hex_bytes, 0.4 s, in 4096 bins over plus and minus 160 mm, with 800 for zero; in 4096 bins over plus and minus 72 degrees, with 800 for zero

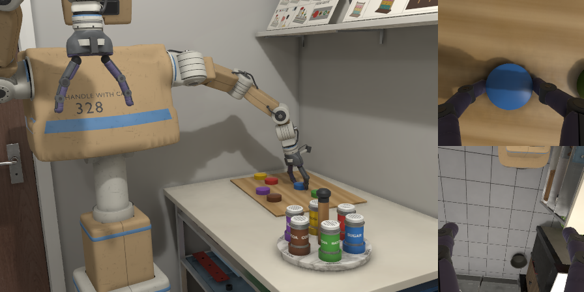R -265 99 962, 0 100 0, 88 0 48, 126, tips 0 -74 146, 0 74 147. L 303 543 1759, 26 96 13, 44 0 -90, 51, tips 0 32 146, 0 -35 146. Base. Camera 568, -1 21 98, 100 4 0

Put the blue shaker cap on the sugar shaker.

7FE80A8008008008000008008008008008008008398327007FB7FD81DBD88006DC78480098972E800800800
